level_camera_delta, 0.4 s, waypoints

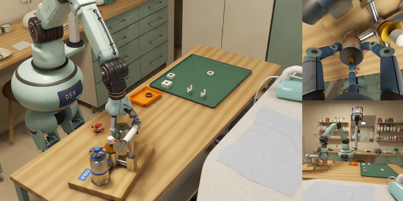R -130 885 1184, 3 100 0, -99 3 -11, 52, tips 0 -37 146, 30 15 146, -28 15 146. Base. Camera 996, -1 54 84, 100 2 0

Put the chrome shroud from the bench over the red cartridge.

R500504500500500499485t500513497i488491496m508493498
